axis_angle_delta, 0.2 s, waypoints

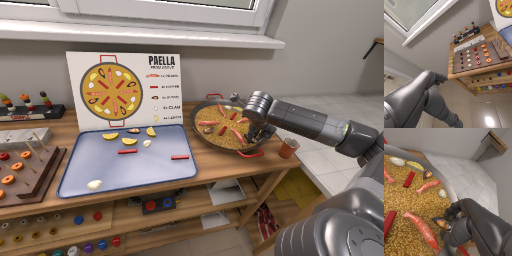R 330 -584 42, 0 0 -100, -5 -100 0, 31, tips 15 24 124, 24 70 125, 6 69 125, -10 42 58, -22 41 52. L 443 399 241, 0 0 -100, -100 0 0, 96, tips 15 12 123, 21 -106 124, 4 -106 125, -13 -107 122, -28 -104 102. Base. Head -39 34. Camera 138 -56 481, 56 -52 -65, -62 -78 10

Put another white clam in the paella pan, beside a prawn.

right position: 0.0 0.0 0.8; gripper: 3.1; thumb: 0.0 0.0 0.0; index: 0.0 -0.1 0.0; middle: 0.0 0.1 0.0; ring: 0.0 -0.2 0.6; little: 0.1 -0.1 0.3
left position: 0.0 0.0 0.0
base: 0.0 0.1 0.0
head: 0.2 0.0
